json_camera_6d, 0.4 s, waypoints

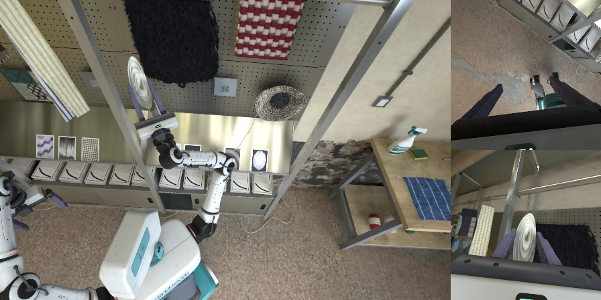R -280 -209 765, -41 -91 7, 88 -37 30, 54. L -685 253 885, -6 56 83, 78 -49 39, 128. Camera 2170, 6 -56 -83
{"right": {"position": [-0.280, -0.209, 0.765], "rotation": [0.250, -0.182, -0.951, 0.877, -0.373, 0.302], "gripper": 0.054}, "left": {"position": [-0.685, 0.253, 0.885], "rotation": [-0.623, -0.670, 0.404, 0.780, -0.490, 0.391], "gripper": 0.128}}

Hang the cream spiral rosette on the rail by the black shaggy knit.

{"right": {"position": [-0.219, -0.294, 0.728], "rotation": [0.210, 0.177, -0.962, 0.974, -0.120, 0.190], "gripper": 0.045}, "left": {"position": [-0.685, 0.253, 0.885], "rotation": [-0.623, -0.670, 0.404, 0.779, -0.490, 0.390], "gripper": 0.128}}
